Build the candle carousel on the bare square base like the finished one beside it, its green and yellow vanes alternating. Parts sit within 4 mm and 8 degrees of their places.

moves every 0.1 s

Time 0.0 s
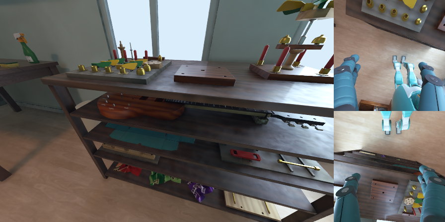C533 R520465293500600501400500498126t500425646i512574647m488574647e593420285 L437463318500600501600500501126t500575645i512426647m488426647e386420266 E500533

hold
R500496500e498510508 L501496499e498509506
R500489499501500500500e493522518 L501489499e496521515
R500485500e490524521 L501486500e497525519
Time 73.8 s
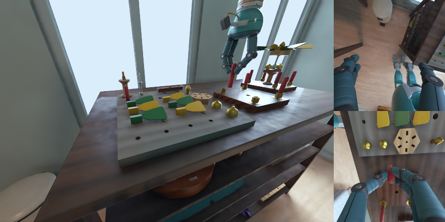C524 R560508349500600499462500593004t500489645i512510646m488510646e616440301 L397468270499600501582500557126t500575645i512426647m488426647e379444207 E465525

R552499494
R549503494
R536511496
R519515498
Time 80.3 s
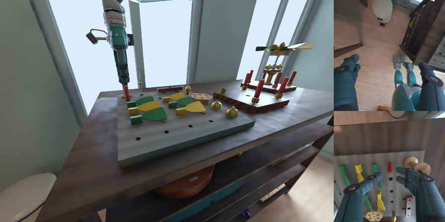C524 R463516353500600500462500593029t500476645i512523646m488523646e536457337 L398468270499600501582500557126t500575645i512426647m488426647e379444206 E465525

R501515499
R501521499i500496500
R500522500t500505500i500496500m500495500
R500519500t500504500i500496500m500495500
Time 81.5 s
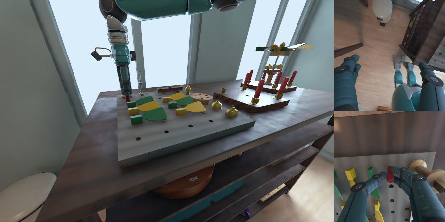C524 R464528353500600500462500593006t500487645i512512647m488510647e537462337 L398468270499600501582500557126t500575645i512426647m488426647e379444206 E465525

Rt500511495i500495497m500494497
Rt500508497i500496498m500496498
hold
R500498500i500495498m500495498
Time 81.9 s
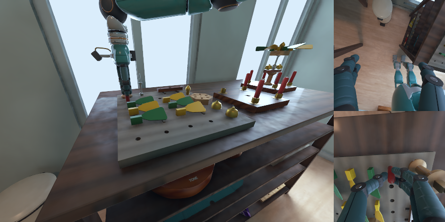C524 R464528353500600500462500593004t500490645i512512646m488509646e537462337 L398468270499600501582500557126t500575645i512426647m488426647e379444206 E465525

R500492500
R502484500i500494498
R515477503e515485502
R530475508t500507497m500494498e529482503
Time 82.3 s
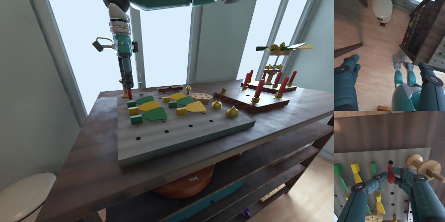C524 R468520354500600500462500593004t500490645i512512646m488509646e540459338 L397468270499600501582500557126t500575645i512426647m488426647e379444207 E465525

R543479511
R550486513
R553492514t500508497
R553494514499500499500i500493498
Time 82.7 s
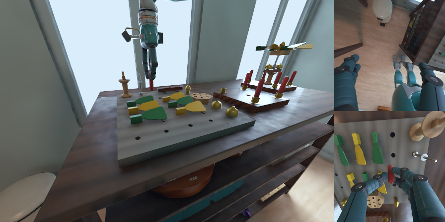C524 R489514360500600500462500593004t500490645i512512646m488509646e559454338 L397467270499600501582500557126t500575645i512426647m488426647e379443207 E465525

R553494514
R553495514m500493497e544491489
R553495514t500509496i500492497
R553494514
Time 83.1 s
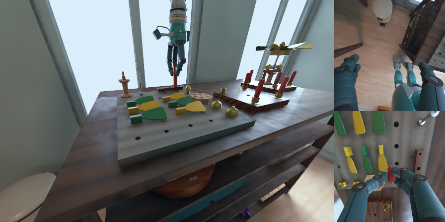C524 R513512366500600500462500593004t500490645i512512646m488509646e578451333 L398468270499600501582500557126t500575645i512426647m488426647e379443207 E465525

R553494514
R554494514
R553495513
R553494514
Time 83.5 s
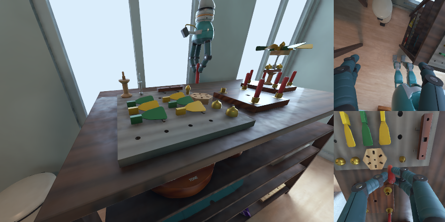C524 R536509372501600500462501593003t500490645i512512646m488509646e593448326 L398468270499600501582500557126t500575645i512426647m488426647e379443207 E465525

R553495514
R553496514
R553499514
R549503513
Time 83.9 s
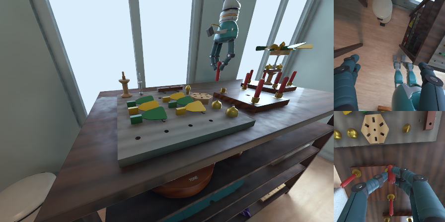C524 R559508378501600499462501593003t500490645i512512646m488509646e602446318 L398468270499600501582500557126t500575645i512426647m488426647e379443207 E465525

R535511509500500499500
R519516505
R507512502
R502504501
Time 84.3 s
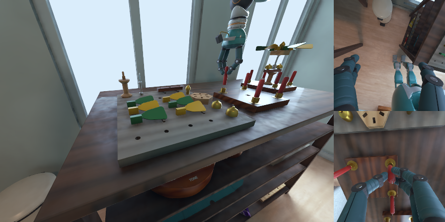C524 R567513380501600499462501593003t500490645i512512646m488509646e605446316 L397468270499600501582500557126t500575645i512426647m488426647e379443207 E465525

hold
hold
hold
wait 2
R501506499503500503500
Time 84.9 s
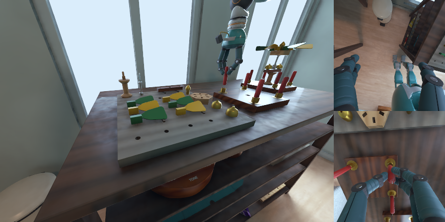C524 R567513380501600500462500593003t500490645i512512646m488509646e605446316 L397468270499600501582500557126t500575645i512426647m488426647e379443207 E465525

R502510498505500504500
R503509498503500503500
R501506499
R500505501
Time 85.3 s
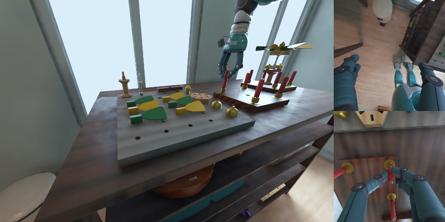C524 R567517379497600504462496593003t500490645i512512646m488509646e607445314 L397468270499600501582500557126t500575645i512426647m488426647e379443207 E465525

R500505501
R500505500
R500505500
hold
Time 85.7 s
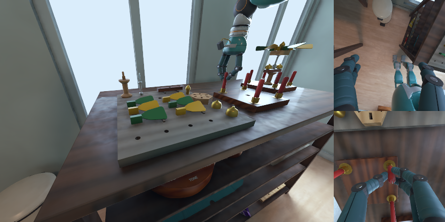C524 R567519379497600504462496592003t500490645i512512646m488509646e607446314 L398468270499600501582500557126t500575645i512426647m488426647e379443207 E465525

hold
hold
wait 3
R500503500t500504499i500496499m500497499
R500506500t500499500i500499500m500499500
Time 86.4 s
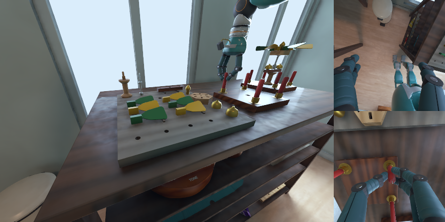C524 R568519379497600504462496593004t500490645i512512646m488509646e607446314 L397468270499600501582500557126t500575645i512426647m488426647e379443207 E465525

R500507500t500498500i500502500m500502500
R500504500t500497500i500503500m500503500
Rt500497500i500504500m500504500
R500501500t500494500i500506500m500508500
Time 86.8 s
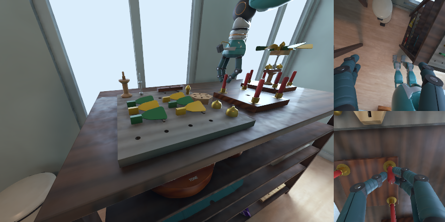C524 R568521379497600504462496592009t500487645i512515647m488511646e607446315 L397468270499600501582500557126t500575645i512426647m488426647e379443207 E465525

hold
Ri500502500m500505500
R500498500t500496500i500503500m500505500
R500490500t500488500i500510500m500512500
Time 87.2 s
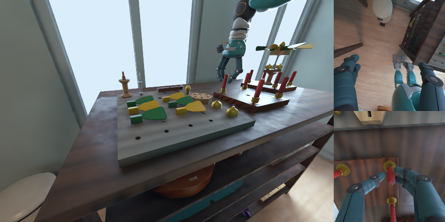C524 R568521379497600504462496592020t500481645i512519646m488518646e607446314 L397468270499600501582500557126t500575645i512426647m488426647e379443207 E465525

R498480500t500480500i500519500m500519500
R487472499t500482500m500518500
R475469498i500512500
R461476497
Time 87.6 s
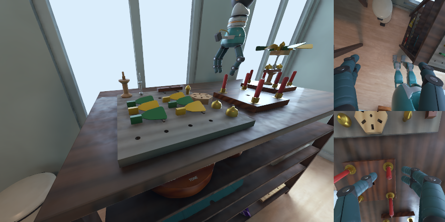C524 R562510379497600504462495592056t500463645i512536647m488536646e606445315 L397468270499600501582500557126t500575645i512426647m488426647e379443207 E465525

R452487496499500499500e480504518
R448495496e475504521
R447498496e472503521
R448501496499500500500e470505521
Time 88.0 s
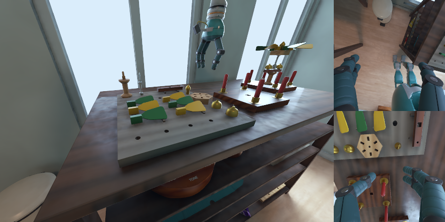C524 R540506377498600503462496593060t500461645i512538647m488538646e596447324 L398467270499600501582500557126t500575645i512426647m488426647e379443207 E465525

R448501496
R448501496499500500500
R448502496
R447501496500500499500
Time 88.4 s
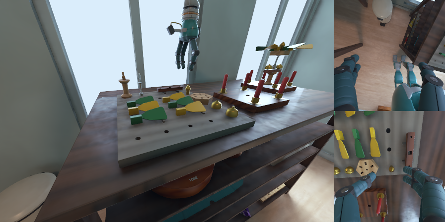C524 R518507376498600502462498593060t500461645i512538647m488538646e580450332 L397468270499600501582500557126t500575645i512426647m488426647e379444207 E465525

R447500496
R448500496500500500500e456503511
R448501496499500500500e453501508
R448501496
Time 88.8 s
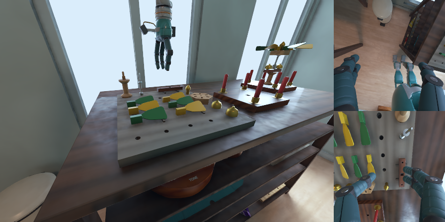C524 R495507374500600501462499593060t500461645i512538647m488538646e561452337 L398468270499600501582500557126t500575645i512426647m488426647e379443207 E465525

R448501496
R448501496500500500500
R447502496
R448505496500500500500
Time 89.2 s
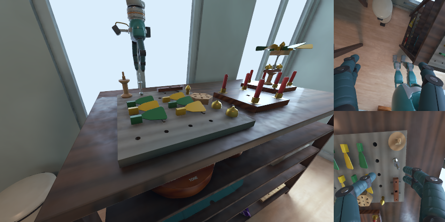C524 R472508372500600500462500593060t500461645i512538647m488538646e538454337 L398468270499600501582500557126t500575645i512426647m488426647e379443207 E465525

R453510496
R466514497
R481516499
R493511500
